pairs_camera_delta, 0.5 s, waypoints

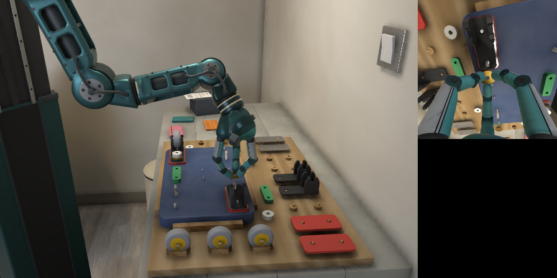R 66 77 893, 2 92 40, -80 -22 55, 17, tips 0 -14 152, 15 9 152, -17 10 152. Base. Camera 1323, -1 -92 -40

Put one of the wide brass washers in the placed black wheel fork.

position x=-3 y=+16 z=-20 rotation rx=-0.6 ry=-0.3 rz=+0.8 grip=-15 thumb thumb_x=+0 thumb_y=+4 thumb_z=-1 index index_x=-6 index_y=-4 index_z=-3 middle middle_x=+5 middle_y=-3 middle_z=-3 | base forward=+0 left=+0 turn_left=+0.0
